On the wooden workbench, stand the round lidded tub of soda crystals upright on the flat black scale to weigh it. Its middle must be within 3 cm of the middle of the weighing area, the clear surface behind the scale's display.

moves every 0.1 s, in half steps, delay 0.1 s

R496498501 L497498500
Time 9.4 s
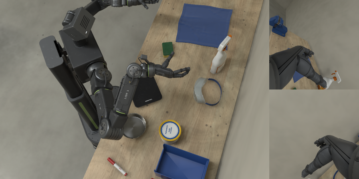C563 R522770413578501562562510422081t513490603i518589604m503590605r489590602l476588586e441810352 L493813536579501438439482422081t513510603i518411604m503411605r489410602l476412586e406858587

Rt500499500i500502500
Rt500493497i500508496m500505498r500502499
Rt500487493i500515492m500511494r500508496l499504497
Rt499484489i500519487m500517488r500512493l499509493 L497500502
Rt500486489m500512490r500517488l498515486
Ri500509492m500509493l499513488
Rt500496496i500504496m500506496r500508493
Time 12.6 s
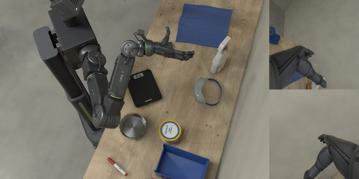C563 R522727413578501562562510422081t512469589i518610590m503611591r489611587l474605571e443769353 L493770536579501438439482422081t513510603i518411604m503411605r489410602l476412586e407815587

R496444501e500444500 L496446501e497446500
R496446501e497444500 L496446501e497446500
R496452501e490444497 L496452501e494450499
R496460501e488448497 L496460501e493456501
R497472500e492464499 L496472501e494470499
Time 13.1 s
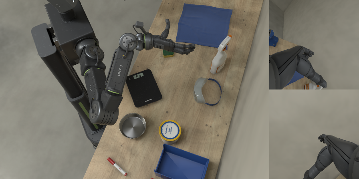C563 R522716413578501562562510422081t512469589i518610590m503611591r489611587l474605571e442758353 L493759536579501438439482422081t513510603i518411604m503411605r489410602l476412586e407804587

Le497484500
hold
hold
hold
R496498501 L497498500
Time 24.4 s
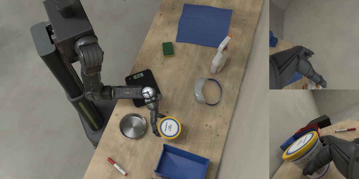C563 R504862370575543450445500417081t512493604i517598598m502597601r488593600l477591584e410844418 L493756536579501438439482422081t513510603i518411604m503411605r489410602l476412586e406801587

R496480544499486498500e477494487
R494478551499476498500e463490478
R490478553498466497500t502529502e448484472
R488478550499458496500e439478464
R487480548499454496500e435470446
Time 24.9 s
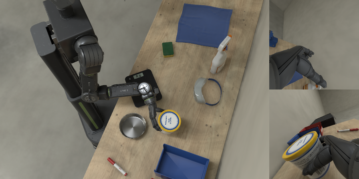C563 R504859379582542460457500410081t512493604i517598598m502597601r488593600l477591584e405842416 L493756536579501438439482422081t513510603i518411604m503411605r489410602l476412586e406801587

R486480547499450496500e435466436
R483482546499450496500i501491503m501488502e437462435
R482482545498450494500e439458438
R480482546499450496500
R479482544499450496500
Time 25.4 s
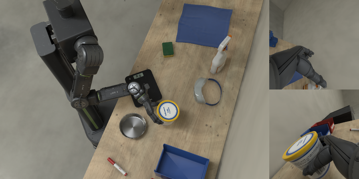C563 R502855389591539489488500401081t511493604i517598598m502596601r488593600l476591584e392836405 L493756536579501438439482422081t513510603i518411604m503411605r489410602l476412586e406801587

R478484543501450494500
R476484541501450494500e459446438
R478484540501450494500
R475484540501450494500t502529501i501492503e466448450
R475486540502450496500e468450459
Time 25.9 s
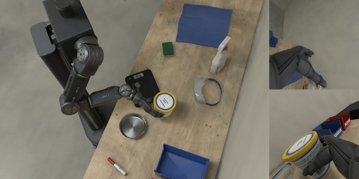C563 R498853399591536521522500403081t511493604i517598598m502596601r488593600l476591584e383826394 L493756536579501438439482422081t513510603i518411604m503411605r489410602l476412586e406801587

R474486538502450496500
R474486538502450496500e473458475
R474486538502450496500e471466489
R473488536502450496500e471474502
R471490535502450496500t503529502m502488503r501492503e475480507
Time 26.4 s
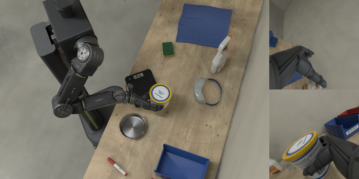C563 R493851408579534551554500416081t510493603i517598598m502597601r488594600l476591584e377817387 L493756536579501438439482422081t513510603i518411604m503411605r489410602l476412586e406801587

R471490535504450495500
R470490533504450495500
R472492532505450496500
R472494532503450498500i500493503m501488502r501491503e506482472
R472494532503450498500e517480459
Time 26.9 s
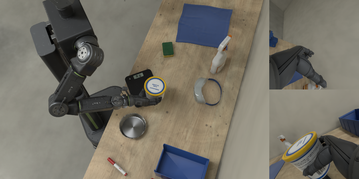C563 R487849416558531575579500439081t510492603i517598598m503596602r489593600l476591584e374814387 L493756536579501438439482422081t513510603i518411604m503411605r489410602l476412586e406801587

R470494533505450496500e521482458
R462500542505452496500r501492502
R452510552505456496500
R441534561503468498500
R439560558e485518537
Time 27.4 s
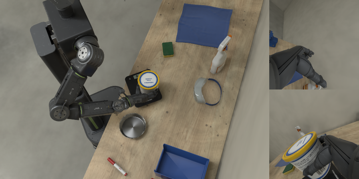C563 R480850425531528591595500468081t511492603i517598598m502596602r488593600l476591584e377811380 L493756536579501438439482422081t513510603i518411604m503411605r489410602l476412586e406801587

R450580544r501491503
R468586527
R484576512500498500500
R494560502i500494502r501492502
R497546500
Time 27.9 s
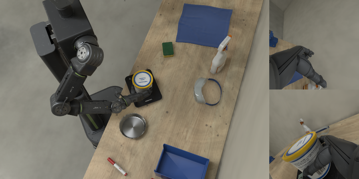C563 R472865432526528593596500473081t511492603i517598598m502596602r488593601l476591584e375817389 L493756537579501438439482422081t513510603i518411604m503411605r489410602l476412586e406801587

R499534498
R497520500
R497508500t504529502r501491503
hold
hold
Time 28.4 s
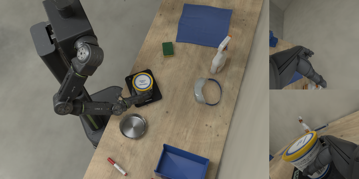C563 R472871432526528593596499473081t511493604i517598598m503597601r489593600l476591584e377820391 L493756536579501438439482422081t513510603i518411604m503411605r489410602l476412586e406801587

hold
Rt502521502i499495502m500490502r500494502
R497502500t500507502i500498501m500497501r500498501
Rt500499500i500501500m500501500r500501500
Rt500499499i500502499m500501499r500501499
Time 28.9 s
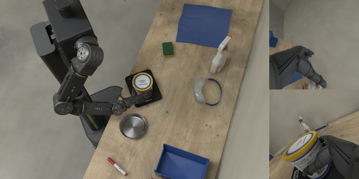C563 R472871432526528592596499473081t512492604i518599598m504597601r489594600l476591584e377820392 L493756536579501438439482422081t513510603i518411604m503411605r489410602l476412586e406801587

Rt500499499i500502498m500502498r500502498l500503498
Rt500498499i500502498m500502498r500502498
Rt500494498i500506496m500505496r500507495l501504497
Rt501486493i500508494m500510492r500512492l499510490
Rt499482489i500507495m500510492r500509493l497512487
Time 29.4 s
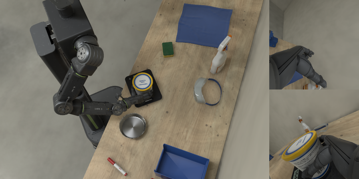C563 R472871432526528593596500473081t512487602i518604594m504602598r489600596l477594581e377820392 L493756536579501438439482422081t513510603i518411604m503411605r489410602l476412586e406801587

Rr500508494
Rt501493494r500505496
Rt501497496i500501499l499503497
R499498498
R497492490
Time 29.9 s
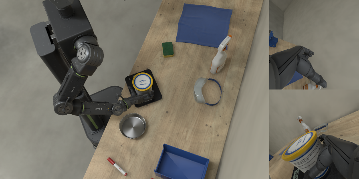C563 R472871432526528593596500473081t513470590i518610590m504611591r489611588l474605571e377820392 L493756536579501438439482422081t513510603i518411604m503411605r489410602l476412586e406801587

R493482478t500499499
R488464461
R484448447
R481430436e471446466
R481420434
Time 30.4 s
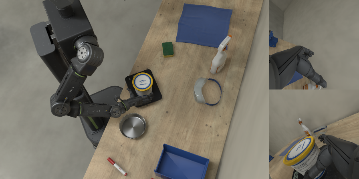C563 R470865426526528592596500473081t513469589i518610590m504611591r489611588l474605570e375816388 L493756536579501438439482422081t513510603i518411604m503411605r489410602l476412586e406801587

R481414436
R483418442e471440479
R486432455e472460499
R490448467e475482517
R494470482e483496518
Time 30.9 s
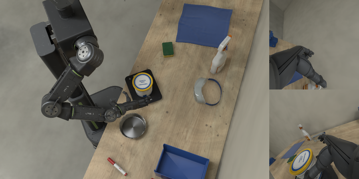C563 R467850415525528592596500474081t513469589i518610590m504611591r489611588l474605570e370804382 L493756536579501438439482422081t513510603i518411604m503411605r489410602l476412586e406801587

R495484491e490500513
hold
hold
hold
hold
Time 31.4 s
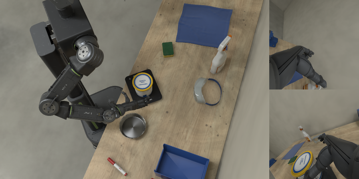C563 R467847413525528593596500473081t513469589i518610590m504611591r489611588l474605570e368803385 L493756536579501438439482422081t513510603i518411604m503411605r489410602l476412586e406801587

hold
hold
hold
hold
hold
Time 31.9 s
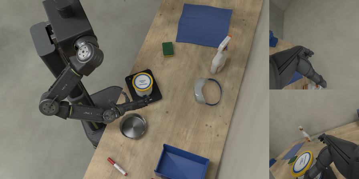C563 R467847413526528593596500473081t513469589i518610590m504611591r489611588l474605570e368804385 L493756536579501438439482422081t513510603i518411604m503411605r489410602l476412586e406801587

done
